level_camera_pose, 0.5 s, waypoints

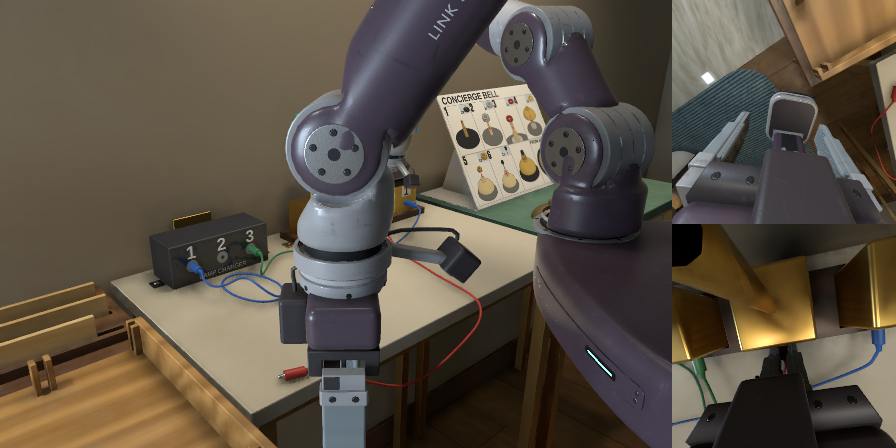R 80 390 1145, -19 95 24, 76 -1 65, 12. L 4 297 361, 0 100 0, 1 0 100, 94. Base. Camera 434, 0 34 94, 100 1 0
R520597536481595524576499565012 L501574340500600500501500600094 B500500500

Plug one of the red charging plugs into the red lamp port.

R520597536481595524577499564031 B500499501
